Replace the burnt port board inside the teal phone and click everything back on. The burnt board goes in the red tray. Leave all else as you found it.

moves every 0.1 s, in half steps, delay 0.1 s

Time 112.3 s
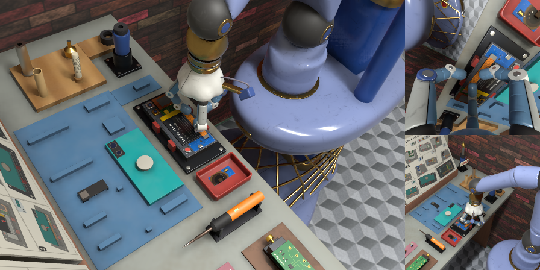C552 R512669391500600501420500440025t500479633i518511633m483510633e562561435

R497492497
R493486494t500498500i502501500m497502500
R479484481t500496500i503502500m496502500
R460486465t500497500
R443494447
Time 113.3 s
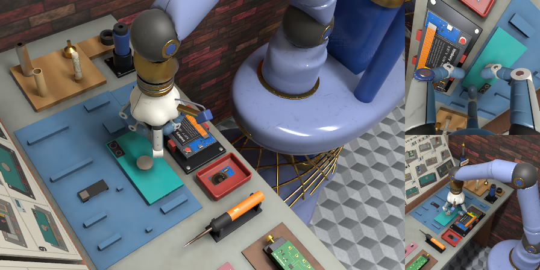C552 R488666369501600501421501439032t500476633i521512633m479512633e544569416

R423502431
R427502436498500501500
R438500444
R451500454
R466500469
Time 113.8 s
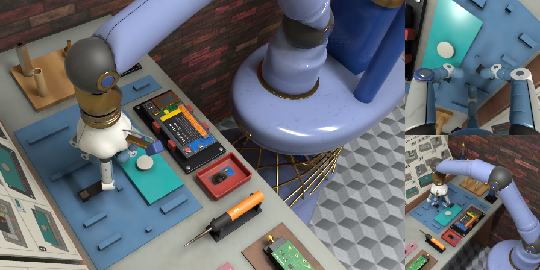C552 R471666354501600501421501439032t500476633i521512633m479512633e532580405

R478500483
R490500493
hold
hold
hold
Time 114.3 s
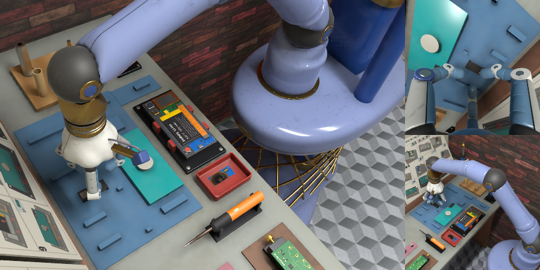C552 R467666351500600500421500439032t500476633i521512633m479512633e528585401

R500506500
R500516500
R500528500
R499538502
R499536502499502502500
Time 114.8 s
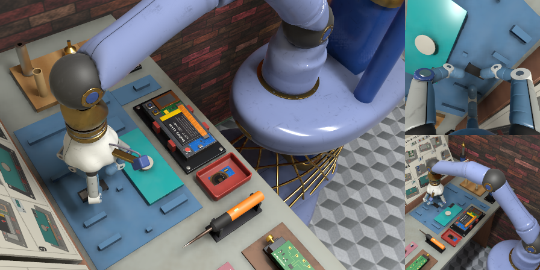C552 R467672351500600500421500439032t500476633i521512633m479512633e527586400

R500528500
R500518500
R500512500
R500506500
hold
